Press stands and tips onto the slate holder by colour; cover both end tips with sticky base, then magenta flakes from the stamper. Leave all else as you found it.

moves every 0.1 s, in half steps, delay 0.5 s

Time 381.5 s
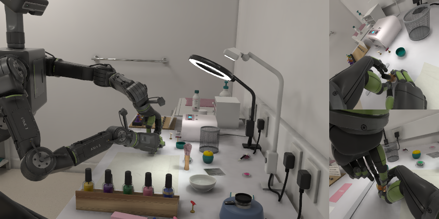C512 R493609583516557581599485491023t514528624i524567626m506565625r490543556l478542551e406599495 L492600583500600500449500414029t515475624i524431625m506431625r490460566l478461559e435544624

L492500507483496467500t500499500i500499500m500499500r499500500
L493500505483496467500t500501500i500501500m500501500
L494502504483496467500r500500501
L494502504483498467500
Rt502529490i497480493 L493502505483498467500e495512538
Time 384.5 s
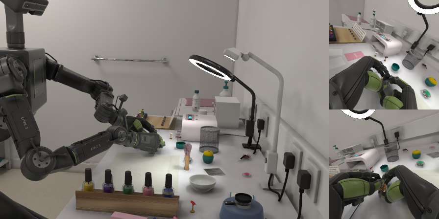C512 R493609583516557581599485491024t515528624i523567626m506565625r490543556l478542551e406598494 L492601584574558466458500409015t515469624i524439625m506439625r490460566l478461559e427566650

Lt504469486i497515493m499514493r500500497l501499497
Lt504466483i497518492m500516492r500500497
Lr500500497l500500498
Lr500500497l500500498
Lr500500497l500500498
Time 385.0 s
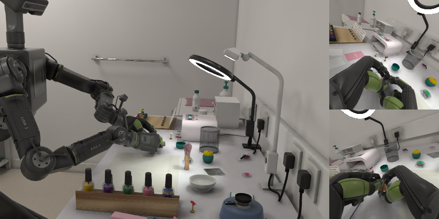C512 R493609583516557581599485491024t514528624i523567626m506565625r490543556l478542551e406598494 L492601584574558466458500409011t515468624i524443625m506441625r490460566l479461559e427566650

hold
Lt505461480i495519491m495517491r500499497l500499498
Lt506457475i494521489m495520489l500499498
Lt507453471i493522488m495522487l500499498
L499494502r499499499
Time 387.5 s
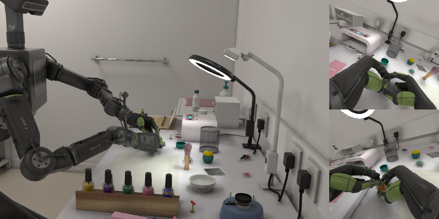C512 R493609582516557580598486490024t517526625i523566625m506563623r490543556l478542551e405599495 L492601585542557430414501449009t517468624i522444624m507443623r490456556l478458551e417566674

hold
hold
Rt496532488m501495499
hold
hold
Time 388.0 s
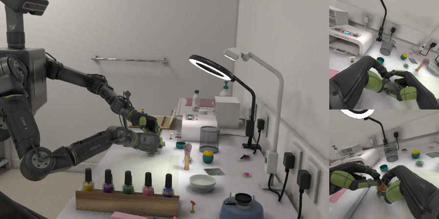C512 R493609582516557580598485490024t517525625i523565625m506563624r490543556l478542551e405599495 L492600585528558423406501466010t518468624i522444624m507443623r490456556l478458551e416562678

hold
Rt495533487m500496500
hold
Lt503452470m499518492
hold
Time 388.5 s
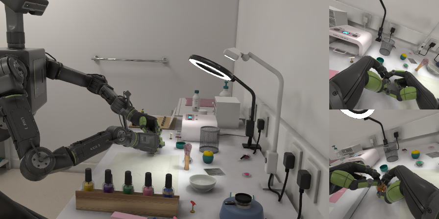C512 R493609582516557580598486490024t517525625i523565625m507563624r490543556l478542551e405599495 L492600585528557423406501467010t517468624i522444624m506444623r490456556l478458551e416562678

hold
hold
hold
Lt502452470i497522489
hold
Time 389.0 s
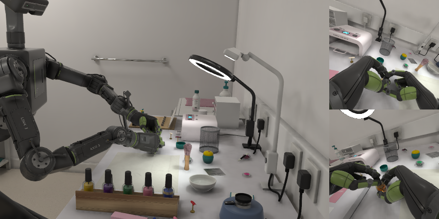C512 R493609582516557580598486490024t516525625i523565625m507563624r490543556l478542551e405599495 L492600585528557423406501467010t517468624i522444624m506443623r490456556l478458551e416562678

Rt494533487i499485495
L494498495499490502500
L493498492497476501500t501452469
L492498489497466501500e508528470
L492498489497464501500t502454473i497519490m498516492
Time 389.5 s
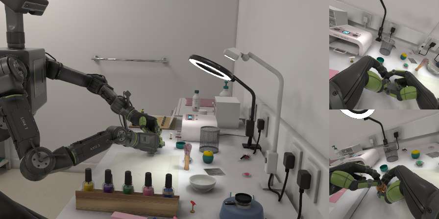C512 R493609582516557580598486490024t516525625i523565625m507563624r490543556l478542551e405599495 L492600585528558423406501466010t517469624i522444624m507443623r490456556l478458551e416562678

L495500493499474502500t500478492i499509497m498508497
Rt498532487i498484495m500492498 Lt502501500i499499500m499501499
Lt502503500i497496500m499498500
Lt502504500i499495500m500496500
Rt502529489i497483494m499489496 Lt501505499i500492500m500492501r500501502l500501501
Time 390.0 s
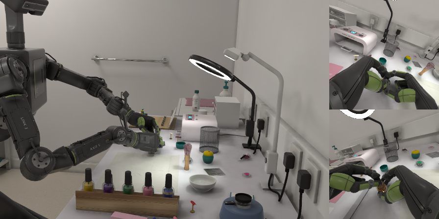C512 R493609583516557580598486490024t514526624i524565625m507564624r490543556l478542551e405599495 L492600584539557428412501452010t515468624i522444624m508443624r490456556l478458551e417566675

Lt499503500i500492501m500491502r500502505l501502505
Rt505528490i496482494m499487495 Lt499501500i501496501m499496502r500504505l500501503
Lt499498501r500501504l501502506
L499498502500488500500r500499504
L497498501500474500500r500499504
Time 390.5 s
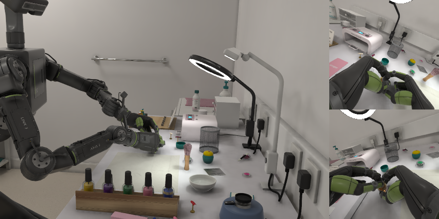C512 R492609583516557581599485491023t509529623i525566625m508567626r490543556l478542551e405599495 L491600584547557433418500443016t516472624i523441624m508440623r490456556l478458551e418568671

Rt505529489 L495498496498466499500r500500502l500500502
L495498496498464499500i500499500r500501501e513520451
Rt506529489m498487495 L495498496500464500500r500501501e510524447
L497496496501466498500e502536441
L497498496501466498500r500501501
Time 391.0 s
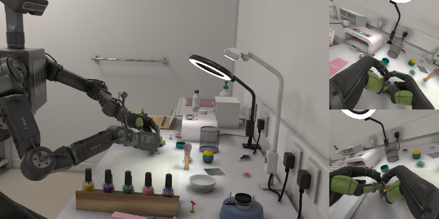C512 R493609583516557581599485491023t510529623i524567625m508567626r490543556l478542551e406598494 L492601584547558433419500442024t516474624i524435625m507434625r490459561l478460556e418569670

L497498496500464500500
L496498498500474500500r500500501
Rt506529489
hold
hold
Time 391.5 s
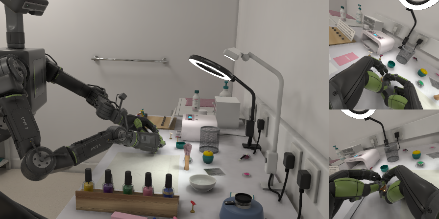C512 R493609583516557581599485491023t512529623i524567626m507567626r490543556l478542551e406598494 L492600584567557453443500418023t516473625i524434625m506434625r490459565l478461559e420576657

hold
hold
hold
L497498501
hold
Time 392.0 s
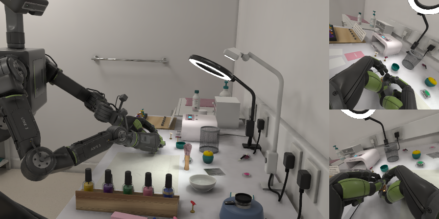C512 R493609583516557581599485491024t513528624i524567626m507566625r490543556l478542551e406598494 L492600584574557466458500409023t516473625i524434625m506434625r490460566l478461559e420579648

hold
Lt499496500i500503500m500503500
Lt499494500i500505500m500505500
Lt500494500i500505500m500505500
Lt500494500i500505500m500505500
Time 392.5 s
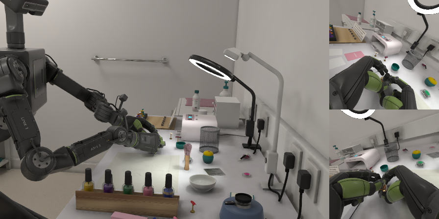C512 R493609583516557581599485491024t514528624i523568626m507566625r490543556l478542551e406598494 L492600584574557465458500409023t516473625i524434625m506434625r490460566l478461559e420579648

Lt500499500i500505500m500506500
Lm500501499
Lt502483494i499507497m499507496r500500499
Lt505462482i497515493m499515491r500500497l501500498
Lt508449468i495523488m498523486
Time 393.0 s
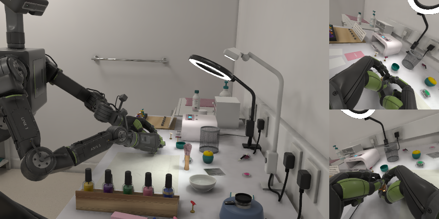C512 R493609583516557581599485491024t514528624i523568626m507566625r490543556l478542551e406598494 L491601583574557465458500409015t515468625i524438625m506438626r490460566l478461559e420579648

Lt508450468i495525488m498524486r500500497l501499497
Lr500500497
Lt508452469r500500497l501500498
Li495526487r500500497l500500498
Lr500500497l500500498
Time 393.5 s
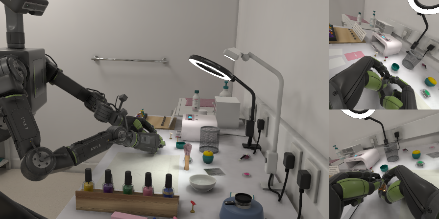C512 R493609583516557581599485491024t515528624i523568626m507566625r490543556l478542551e406598494 L491601583574557465458500409010t515466625i524441625m506441625r490460565l478461559e420579648

hold
Lr500499497l500499498
L499498502500510500500
L500498504500526500500
L500498504500534500500r499499499l500499498
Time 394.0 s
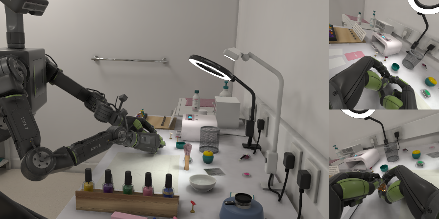C512 R493609583516557580599485491024t515528624i523568626m507566625r490543556l478542551e406599495 L491601584574557465458500409009t515464624i524440625m507440625r490460561l479460555e420579648

L500498504498536499500
L500498504498538499500e489478559
L501498503500538500500r500498499
L499498502500538500500i495525487m498523487
Rm499491497 L499496502498538499500t505454471i495524488m498521488
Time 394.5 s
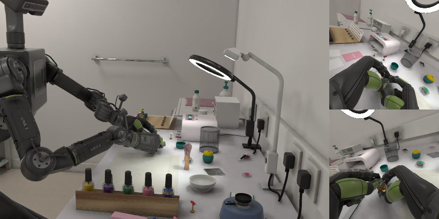C512 R493609582516557580599485491024t516528624i523568626m507565625r490543556l478542551e406599494 L491601584571558460450500413009t515464624i524440625m507440625r491459557l479459552e420579652

L500498500497538501500t505452468i495525487m498522488
L500498500499538502500t505451468e494468539
Rt499532488m500493498 L498498499499540502500i494524488
L499498497498538499500
Rt497532488i499483495m500494499 L497498496498528499500
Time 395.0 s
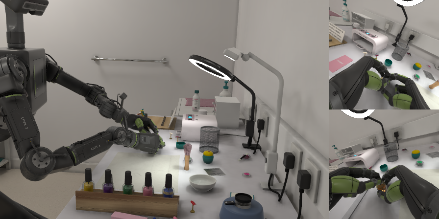C512 R493610582516557580598485491024t518527624i523567625m507564624r490543556l478542551e405599494 L492601584554558439425500434009t517465624i524441625m507441624r490457556l478458551e417574667

hold
hold
Lt503450467m499520490
Rt496533487i498484495m500496500
hold
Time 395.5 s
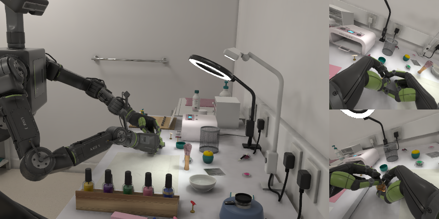C512 R493610582516557580598485490024t519526625i522566625m506563623r490543556l478542551e405599495 L492601584534558426409500459009t518466625i524442625m506442624r490457556l478458551e415567676

hold
L494498495499492502500t502450467
Rt495533487 L492498494499480502500e503516486
L492498494497476501500e503520479
L492498494497474501500e503524475
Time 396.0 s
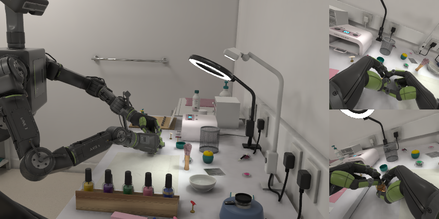C512 R493610582517557580598485490024t518525625i523566625m506562623r490543556l478542551e405599495 L492601585529558423406501466009t518466625i524442625m505442623r490457556l478458551e415565677

L494498495497472501500e505524471
L495498493497474501500t501460479i497518492m500516493
Rt496533487m501493498 Lt500485495i499506498m500506498
L495498496499496502500t501501500i500499500m500499500
Lt501503500i499497500m501497500
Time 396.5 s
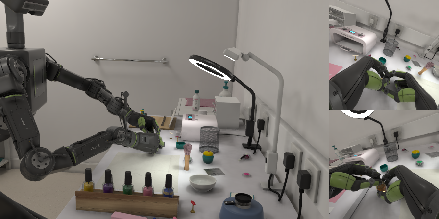C512 R492609582517557580598486490024t517525625i523566625m506563624r490543556l478542551e405599495 L492601584536558427410501456009t517466625i524442625m505442623r490457556l478458551e415568675

Lt501504499i500495500m500495500
Rt500530488m499490496 Lt500512499i500487500m501486501r500502504l500501504
Lt499510499m501484501r500501503l500501503
Rt503529489m499488496 Lt499505500i500494500m501491501r500502507l501502506
Lm501501500r500501504l500501503
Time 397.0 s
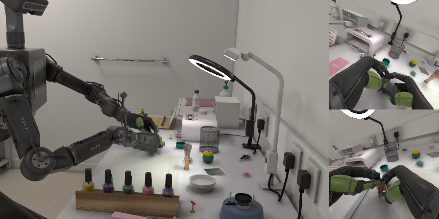C512 R492609583516557581599486491024t514527624i523566625m507565625r490543556l478542551e405599495 L491600584549557435420500440011t516467625i524441625m504441624r490457556l478458551e416572670

Lm501504501r500500504
Lr500500502l500500502
Rt504529489i498482494 Lr500500502
Lt499499500r500500502
Rt503522493i498486496m499491497 Lr500500502l501500502
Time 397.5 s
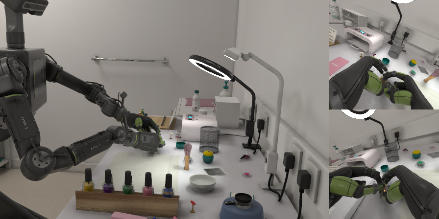C512 R492609583516557581599485491023t511529623i523567626m507567626r490543556l478542551e406598495 L491600584549557434420499440036t516478624i524428625m506426625r490458560l478460554e416572670

Rt500508498i499495499m500497499 Li500501501r500501501
Rt499499500i499501500m500501500 L499498502r500501501
Rt499497500i499503500m500503500
Rt498495500i499504500m500505500
Rt500488500i499510499m500512499r500498504l500499501
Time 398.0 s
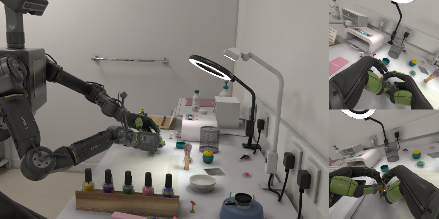C512 R493609583516557581599485491023t512528624i524567626m507567626r490543556l478542551e406598494 L491601584549557434420499440032t515477624i524430625m507430626r490459564l478460558e416572670

Rt502486501i500510499m499509500r500499504l501498505
Rt502486500i500505499m499505499r500498507l500499504
Rt502490500i501499500m499500500l500499503
Rm500499500r500500503l500500502
Rt500498500r500500502
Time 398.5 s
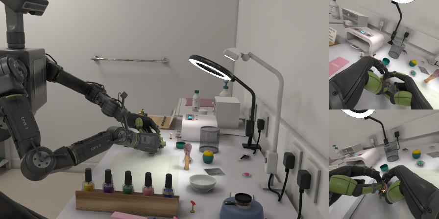C512 R493610583516557580599486491029t513526624i523571626m507570626r490543556l478542551e406598494 L491601584549557434420499440031t515476624i524430626m507430626r490460566l479460559e416572670

Rt499503500r500500502l501500502
Rt499506501
Rr500500502l500500502
Rt500504500l500500503
R498496499 L496496503
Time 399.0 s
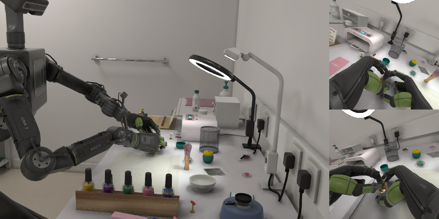C512 R493610583516557580599486491052t516511624i524578625m506578625r490541563l478540556e405598494 L491601584549557434420499440031t515476624i524430626m507430626r490460566l479460559e416572670

R496482485l501499501 L487484514
R493466470 L477468529t500506500i500494500m500495500
R492456458 L470458539t500515500i500485500m500486500
R492454456499500502500t500494500i500506500m500506500 L465456545e478474549
R499456462491506505500t500492500i500507500m500507500 L460450559e471466559
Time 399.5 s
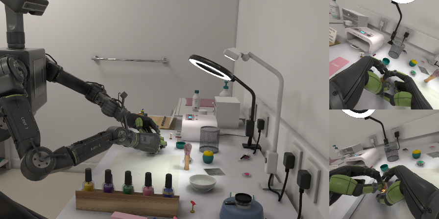C512 R493610583516557580599485491047t515515625i524577625m506577625r490541566l478540558e405598495 L491601584549557434420499440031t515476624i524430626m507430626r490460566l479460559e416572670

R503460470480510508500t500493500 L455446569e458464568
R507462477474512512500 L450446576e447458572
R509460478472514513500 L449444577e441452571
R509462478472516513500 L449444577e434450568
R511464478471516515500 L450446576500500500500e426446564
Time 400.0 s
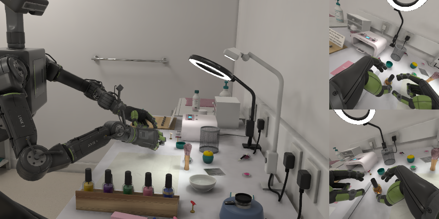C512 R491602575516558580599486491047t515516624i524578626m506578625r490541566l479539560e405594487 L485593592549557434420499440054t515488624i524418626m507418626r490460566l479460559e412569678

R512464479471516515500 L450446576
R517468479469516514500 L452448570
R520470481469516514500 L460458559
R524472483471516515500 L471468541
R536474477473514514500 L485482522
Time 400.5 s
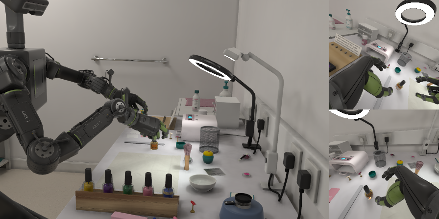C512 R493593567517575564598493481060t515509624i524584625m506584625r490541566l479539560e414588487 L473579612549557434420499440060t515491624i524416626m507416626r490460566l479460559e398557697

R548476474474512512500
R568480475474514512500
R583484476472516511500 L499498497
R589488477472516513500
R587490478472514511500
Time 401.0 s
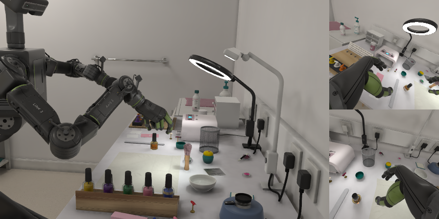C512 R498586562514590541595499469060t515509624i524584625m506584625r490541566l479539560e429578495 L463568628549557434420499440061t515491624i524416626m507416626r490460566l479460559e377545709

R571490481478512509500
R552492485484510506500
R527496491490504502500
hold
hold
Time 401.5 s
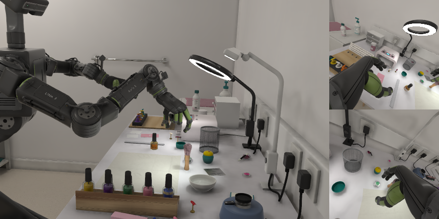C512 R517581554505599513590501456060t515509624i524584625m506584625r490541566l479539560e442564508 L462567629549557434420499440061t515491624i524416626m507416626r490460566l479460559e376544710

R499500497
hold
hold
hold
hold
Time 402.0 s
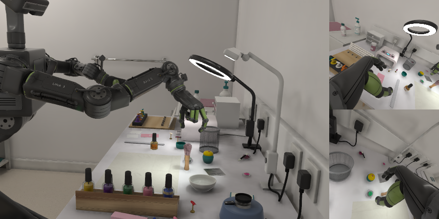C512 R529580551499600500587500450060t515509624i524584625m506584625r490541566l479539560e447553519 L462567630549557434420499440061t515491624i524416626m507416626r490460566l479460559e376544710

hold
hold
R497498496 L499498497
hold
hold
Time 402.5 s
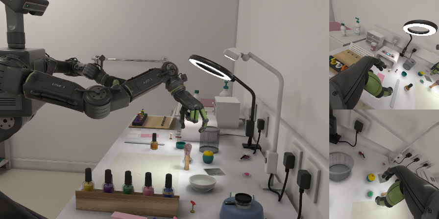C512 R529580551500600500587500450060t515509624i524584625m506584625r490541566l479539560e447553519 L462567630549557434420499440061t515491624i524416626m507416626r490460566l479460559e376544710

hold
R497498496
R496498494500502500500 B501501501
R493498488 B502502503
R491498482e499500479 L499498497 B503502504
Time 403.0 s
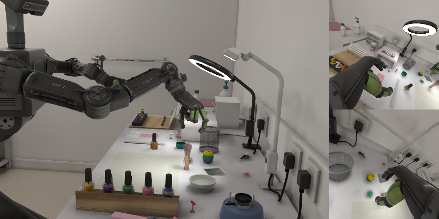C512 R529580550500600500587500450060t515509624i524584625m506584625r490541566l479539560e447554519 L462567629549557434420499440061t515491624i524416626m507416626r490460566l479460559e376544710

R488498479500502500500 B505503505
R486496473 B506504506
R484500470500504500500 B507505508
R482500464500504500500 B507506509
R479498461500504500500 B508506510
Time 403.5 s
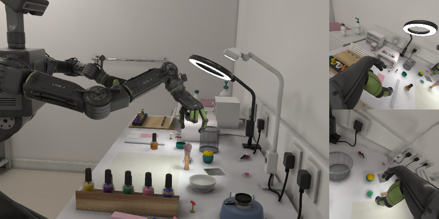C512 R528580550500600500586500450060t515509624i524584625m506584625r490541566l479539560e447554519 L462567630549557435420499439061t515491624i524416626m507416626r490460566l479460559e376544710

R476496457500504500500 B509507510
R474498452500504500500 B510507511
R474498449500506500500 B511508512
R473498447502506501500 L498498499 B512508514
R471498446502506501500 B512509514
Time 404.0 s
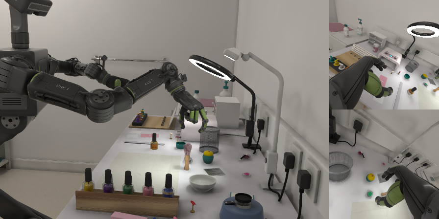C512 R529580550500600500586500450060t515509624i524584625m506584625r490541566l479539560e450556516 L463567635551557436422499437061t515491624i524416626m507416626r490460566l479460559e376544713

R468498442499506502500 B512509515
R469498440499506502500 B513510515
R468498438500506500500 B514510516
R468500438500506500500e474502443 B514510516
R466498437500506500500 B513510516
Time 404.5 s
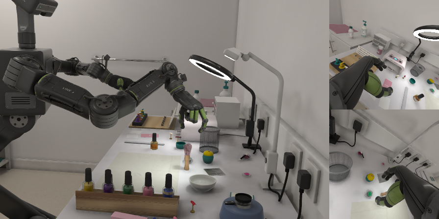C512 R529580550501600500586500450060t515509624i524584625m506584625r490541566l479539560e454560513 L466567645554557438425499434061t515491624i524416626m507416626r490460566l479460559e375544719

R464496436500506500500 B513510516
R464496438500506500500 B514510516
R468498438499508502500 B514510516
R470500439499508502500 B513510516
R469498440500506500500 B513510515
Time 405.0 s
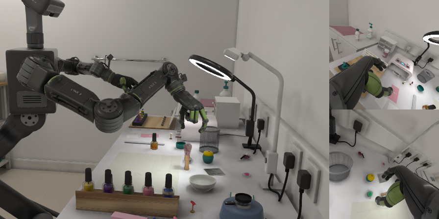C512 R529580550500600500586500450060t515509624i524584625m506584625r490541566l479539560e458562510 L468567656557557441428499430061t515491624i524416626m507416626r490460566l479460559e373544726

R467496444500504500500 B513510515
R469498445500506500500 B512509514
R472498448500506500500 B511508514
R474496449500506500500 B511508513
R476498453 B511508512
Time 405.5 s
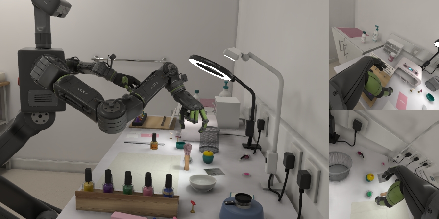C512 R529581549500600500586500449060t515509624i524584625m506584625r490541566l479539560e461563509 L469567670561557445433499426061t515491624i524416626m507416626r490460566l479460559e370544733

R478498458499504502500 B510507510
R479498461499504502500 B508506510
R481498466500504500500 B507505509
R482496469 B507505508
R486496473500502500500 B506504506
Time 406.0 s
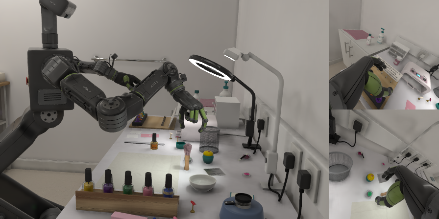C512 R528580549501600500586499449060t515509624i524584625m506584625r490541566l479539560e461560507 L470567682564557448437499422061t515491624i524416626m507416626r490460566l479460559e368544739

R490498480500502500500 B505504505
R492498485500502500500 B503503504
R492498489 B502502503
hold
hold
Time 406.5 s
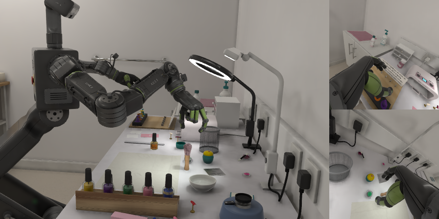C512 R529580549500600500587500450060t515509624i524584625m506584625r490541566l479539560e460556506 L470566689565557450440500420061t515491624i524416626m507416626r490460566l479460559e366544743

R498498499
Re499492497
hold
hold
hold
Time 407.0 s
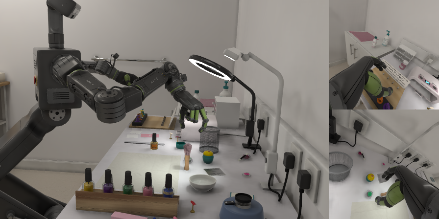C512 R529580550500600500587500450060t515509624i524584625m506584625r490541566l479539560e460553505 L470567693566557451441499419061t515491624i524416626m507416626r490460566l479460559e365544745

hold
R515506501500504500500
R535516501500508500500
R551526500500512500500
R558532499500514500500
